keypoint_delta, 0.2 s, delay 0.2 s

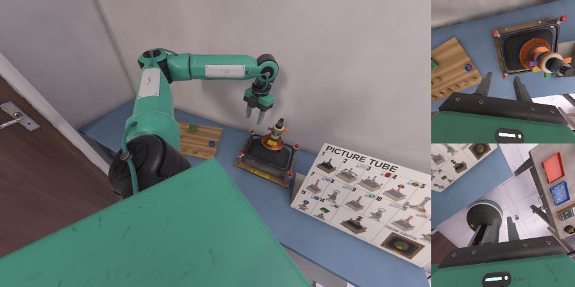R 493 304 -124, 1 100 0, 65 0 -76, 18. L 167 388 512, 0 100 1, 65 0 -76, 50. Base. Head 59 47. Camera 643, 0 73 68, 100 0 0

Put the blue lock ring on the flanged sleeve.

R500500500500500500500500500 L429571528501500500498500497 B500500500 E499500
